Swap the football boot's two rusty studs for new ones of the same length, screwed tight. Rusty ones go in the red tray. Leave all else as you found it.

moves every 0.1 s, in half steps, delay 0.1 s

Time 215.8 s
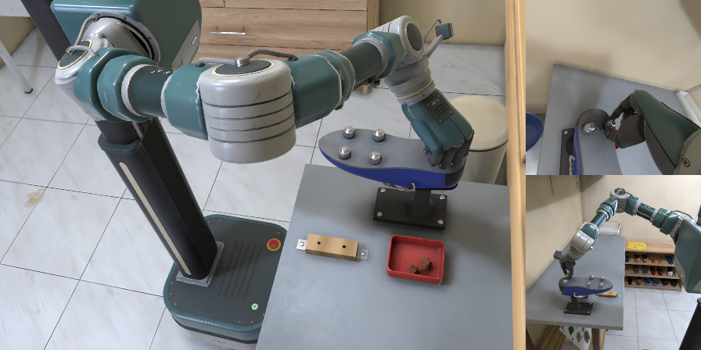C551 R549671390501600500557500418005t515532624i515560626m506544569r490540561l479540555e480591352

R497498504500620500500
R497498504500620500500m500500497r500501497l500500498
R497498504500618500500
R497498504501618502500
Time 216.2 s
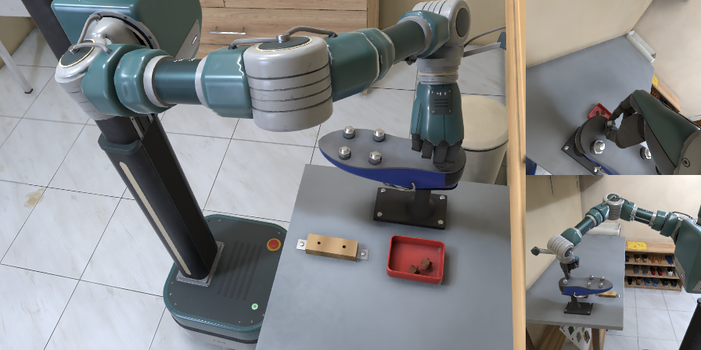C551 R549671390501600500478500402005t515532624i516560626m507544566r490541558l479540553e491597366

R497498504500618500500m500501498r499501499l500501499
R497498504500618500500
R497498504500618500500e518536538
R497498504502618499500e510526522
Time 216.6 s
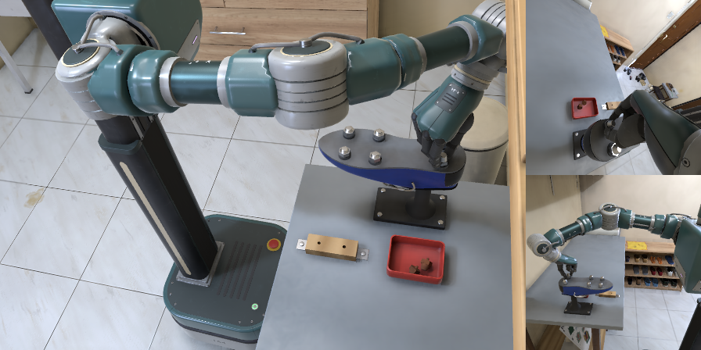C551 R549671390500600500414500449005t515532624i516560626m507545564r490542556l478541552e496606375

R499498503499616498500
R499498503501616497500
R498498501502618499500
R498498501502618499500e467502422
